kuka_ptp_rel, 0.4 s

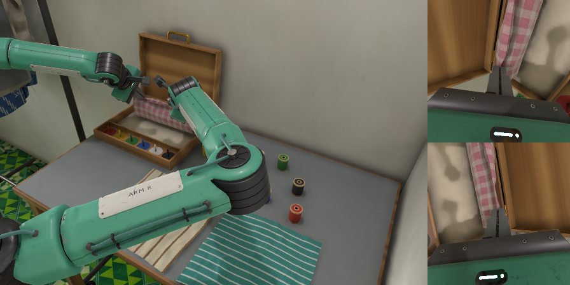R joints 113 56 -112 101 -94 41 -39, 719 -278 107, 64 32 -70, 76 -15 63, 2. L joints 111 0 -111 72 -102 64 -21, 754 -95 105, 63 -2 -77, -76 15 -63, 2. Torso joints 457. Base. Camera -108 -674 676, 75 27 -61, 34 -94 0

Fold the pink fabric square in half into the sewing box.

R: PTP_REL {A1 0.24, A2 0.02, A3 -1.17, A4 1.06, A5 4.95, A6 3.47, A7 -0.24}
R: GRIP(3.2)
L: PTP_REL {A1 -1.30, A2 0.83, A3 1.32, A4 0.90, A5 5.10, A6 2.90, A7 -3.24}
L: GRIP(2.7)
